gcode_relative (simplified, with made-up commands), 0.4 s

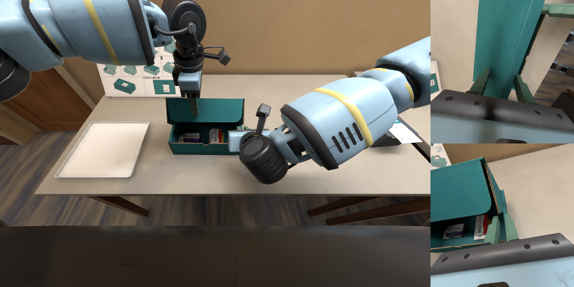R 507 -90 117, 83 2 -55, 4 -100 2, 13. L 554 60 181, 2 0 -100, -100 0 -2, 53. Base. Head 0 55. Camera 199 0 480, 57 0 -82, 0 -100 0

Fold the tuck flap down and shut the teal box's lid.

T1 G91 G1 X1.1 Y-76.2 Z14.5 A-4.2 B6.9 C9.6 S26.6
T2 G91 G1 X-6.6 Y1.5 Z-9.6 A0.0 B-3.5 C-0.8 S50.7
